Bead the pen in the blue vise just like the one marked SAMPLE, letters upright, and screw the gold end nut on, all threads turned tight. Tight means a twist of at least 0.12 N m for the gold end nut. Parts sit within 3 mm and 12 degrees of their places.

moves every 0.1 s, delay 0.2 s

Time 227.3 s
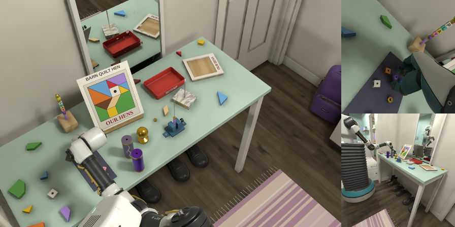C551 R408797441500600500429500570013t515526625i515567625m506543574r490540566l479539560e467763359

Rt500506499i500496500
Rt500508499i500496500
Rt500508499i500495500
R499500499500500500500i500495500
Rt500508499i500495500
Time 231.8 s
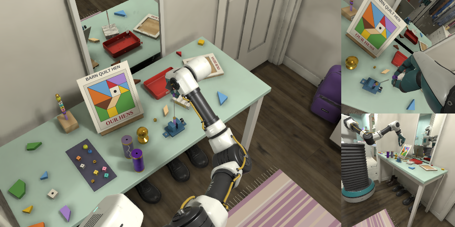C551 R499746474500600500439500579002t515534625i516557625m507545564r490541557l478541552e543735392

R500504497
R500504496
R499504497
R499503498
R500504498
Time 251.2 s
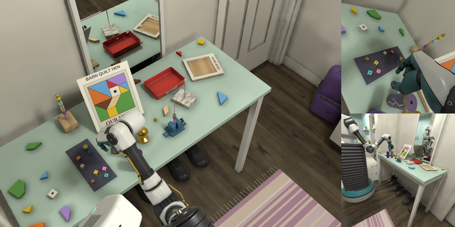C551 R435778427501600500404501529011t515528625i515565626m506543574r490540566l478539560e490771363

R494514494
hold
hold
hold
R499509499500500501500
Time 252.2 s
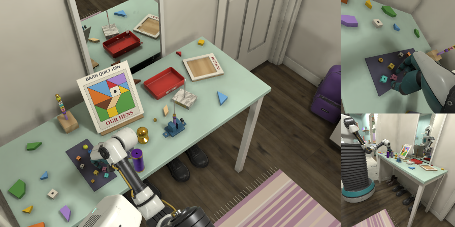C551 R430796424500600499403500522012t515528625i515565626m506543574r490540566l478539560e490774356

hold
Rt500506500i500495500
hold
Rt500506500i500494500
Rt500505500i501493500
R500499498t500505500i501493500
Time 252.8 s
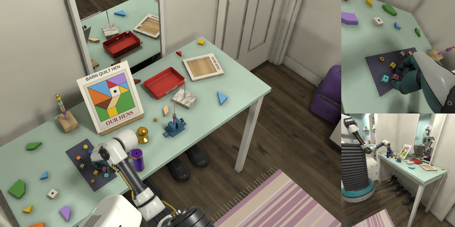C551 R430797424500600500403500522005t515532625i515562626m506543574r490540566l478539560e490774356

Rt500501499
Rt500505498i501493497m500500499
Rt501509497i502489496m500500497r500500497l500501498
Rt501513496i502487495l501500497
Rm500500497r500500497l501501497
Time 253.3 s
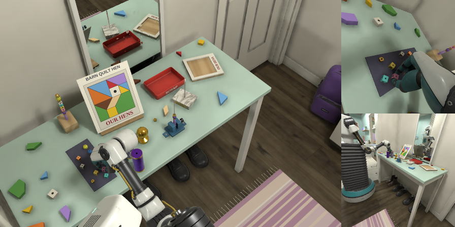C551 R430797424500600500403500522002t515534624i516559626m506544574r490540566l478539560e490775356

Rm500500497r500500497l501501498
Rm500500497r500500497l501501498
R500499499m500500497l500500498
R500497499m500500497r500500497l500500498
R502484500501501500500
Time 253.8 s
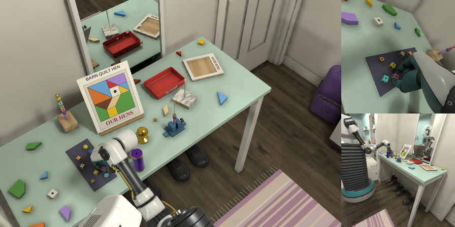C551 R430797424500600500403500522001t515535624i516559626m506544569r490540561l479540555e490775356

R504467502501502500500m500500497r500501497l500501498
R509452507500505500500
R516447511500507500500t502512496m500500497r500501498l500501498
R521447514500509500500
R523448516500509500500
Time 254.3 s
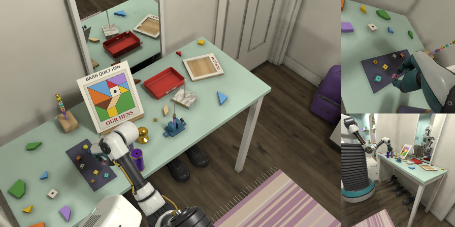C551 R433780427500600500404500528001t515535624i516559626m506544565r490541557l478541552e491772363

R527453519500509500500m500501498r500501499l500500499
R532457522500510500500
R538465525500510500500
R541471527500510500500r499502499
R543477530500510500500
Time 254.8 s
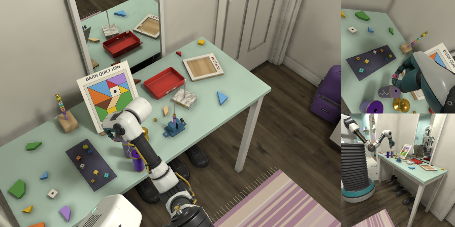C551 R449758438500600500410500544001t515535624i516559626m506545563r490542556l478541551e505762380

R544482531500510500500
R545486532500510500500
R545488531500509500500
R546489532500509500500
R546489532500509500500
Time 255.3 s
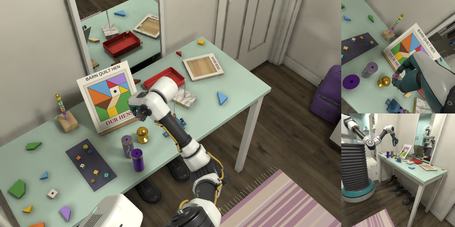C551 R472750454500600500420500559001t515535624i516559626m506545562r490543555l478542551e531748389

R545490532500509500500
R544491531501509500500
R537493525501508500500
R528494518501506500500
R515496509
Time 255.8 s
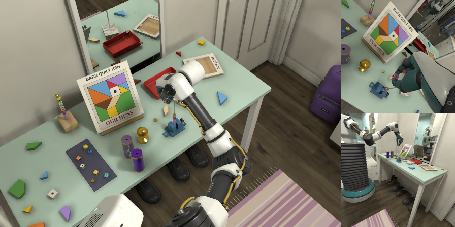C551 R495746470500600500430500571001t515535624i516559626m506545562r490543555l478542551e544735391

hold
R500498499500500499500
hold
hold
hold
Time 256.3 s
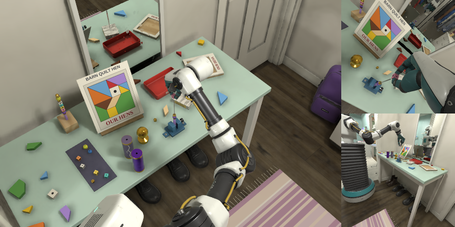C551 R499745473500600500432500573001t515535624i516559626m506545562r490543555l478542551e545733391

R500500498501501500500
R500503498
R500504498500502500500
R500504498
R500504499500502500500
R500504499
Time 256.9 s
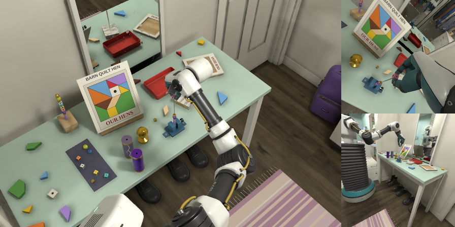C551 R499747473500600500433500574001t515535624i516559626m506545562r490543555l478542551e546734390

R500504498500502500500
R500504498
R500504498
R500504499
R500504499
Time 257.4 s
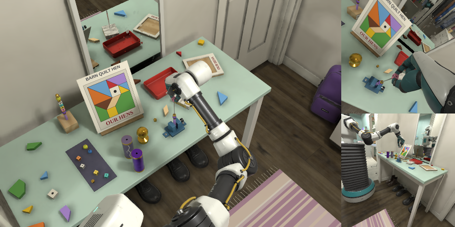C551 R499750473500600500435500576001t515535624i516559626m506545562r490543555l478542551e547735389

R500503498
R500501498
hold
hold
R500507499
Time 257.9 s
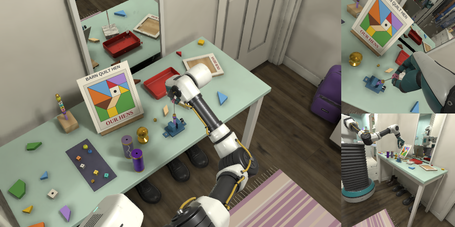C551 R499753473500600500435500576001t515535624i516559626m506545562r490543555l478542551e547736389

R500516499
R500524498
R499526498
R499527498
R499525498
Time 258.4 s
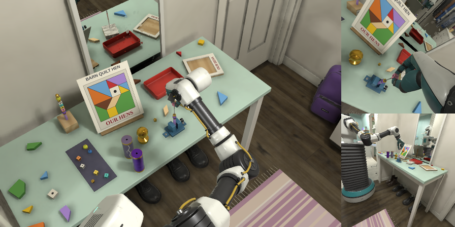C551 R499762473500600500435500576001t515535624i516559626m506545562r490543555l478542551e548739387

R500520499
R500514499t501508498i502490497
R500506498t500503499i500497499
Rt500499500i500501500
Rt500497500i499503500
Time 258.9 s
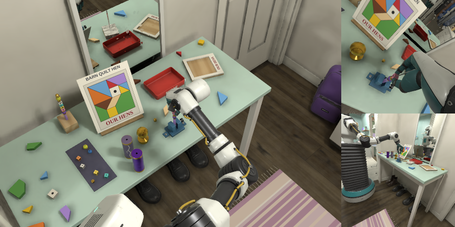C551 R499772473500600500435500576002t515535624i516559626m506545562r490543555l478542551e548743384

R500498499t500495500i499505500
Rt500493500i499507499m500499505r500498504l501499504
Rt500496500i500505499m500499504l500499503
Ri500502500m500499508r500498507l501498506
Rm500500505l500499503
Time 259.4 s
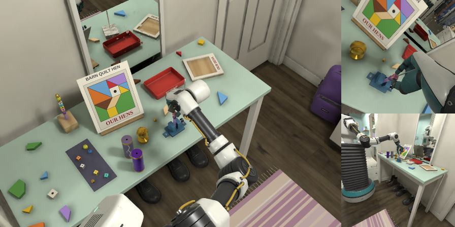C551 R499772473500600500435500576011t515529624i515565626m506544565r490542557l478541553e548743384

Ri500499500r500500502l500500503
Rm500500502r500500502l500500502
Rm500500502r500500502
Rm500500502
R500495498m500500502r500500502l501500501
R500482498m500500502l501500501
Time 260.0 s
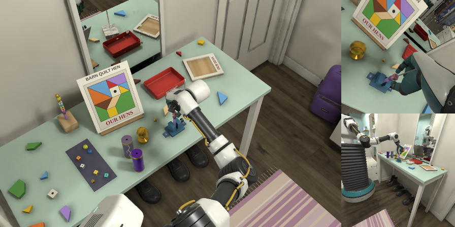C551 R499772473500600500435500576012t515528624i515566625m507544572r490541564l478539558e548743384

R500466499
R499452499r500499501
R497448497
R485457488500497500500
R471472479500495500500
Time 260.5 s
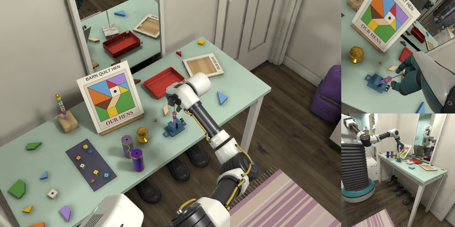C551 R499757473500600500435500576012t515528624i515566625m507544574r490540566l479539559e548737388

R460488471500494500500
R456497468500494500500
R454502467500493500500
R454504468499493500500
R455508467499492500500
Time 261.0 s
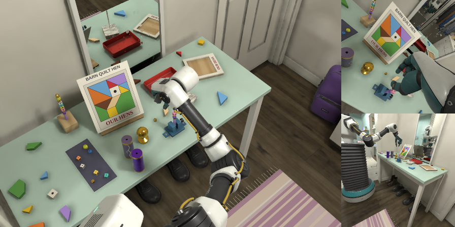C551 R480749460500600501428500569012t515528624i515566625m507544574r490540566l479539559e537744389

R456511468500492500500
R456516468500492500500
R457519469500493500500
R459522470500493500500
R460525471500493500500
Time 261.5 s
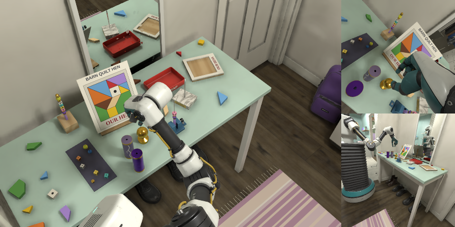C551 R459755445500600500420500560012t515528624i515566625m507544574r490540566l479539559e512760382

R462528472500493500500
R463531472500493500500
R463532473500493500500
R463532474500493500500
R464531474500493500500
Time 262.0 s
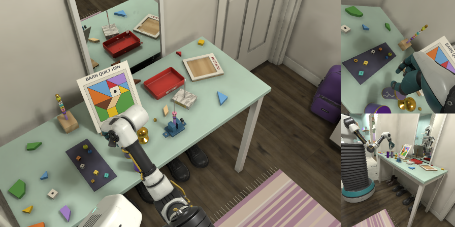C551 R439770431500600500413500549012t515528624i515566625m507544574r490540566l479539559e490770365

R467531475500493500500
R475528481501495500500
R485522488501497500500
R494511494
R498503497
